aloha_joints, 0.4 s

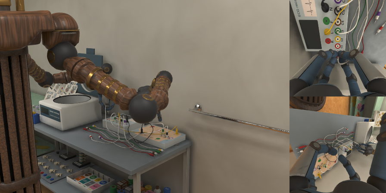R joints 86 68 -95 121 106 -72 -14, 517 -251 271, 1 71 -71, 71 49 50, 12, tips 0 -16 163, 146 0 157, 0 16 163, -146 0 157. L joints 43 57 -76 88 57 -100 82, 734 247 143, -1 -1 -100, -71 -70 1, 5, tips 0 12 178, 11 -1 178, 1 -13 178, -14 0 178. Torso joints 433. Base. Camera -650 -1413 755, 71 66 -24, 68 -73 -1
[0.757, 0.997, -1.332, 1.541, 0.986, -1.751, 1.439, 0.03, 0.000, 0.012, 0.178, 0.011, -0.001, 0.178, 0.001, -0.013, 0.178, -0.014, 0.000, 0.178, 1.506, 1.179, -1.658, 2.109, 1.848, -1.254, -0.246, 0.06, 0.000, -0.016, 0.163, 0.146, 0.000, 0.157, 0.000, 0.016, 0.163, -0.146, 0.000, 0.157, 0.433, 0.000, 0.000, 0.000]

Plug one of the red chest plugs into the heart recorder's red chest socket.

[0.759, 0.984, -1.346, 1.532, 0.967, -1.729, 1.433, 0.00, 0.000, -0.023, 0.149, -0.038, 0.000, 0.130, 0.000, 0.035, 0.132, 0.036, 0.000, 0.133, 1.506, 1.180, -1.656, 2.110, 1.850, -1.255, -0.245, 0.06, 0.000, -0.015, 0.163, 0.147, 0.000, 0.157, 0.000, 0.016, 0.163, -0.145, 0.000, 0.158, 0.432, 0.000, 0.000, 0.000]
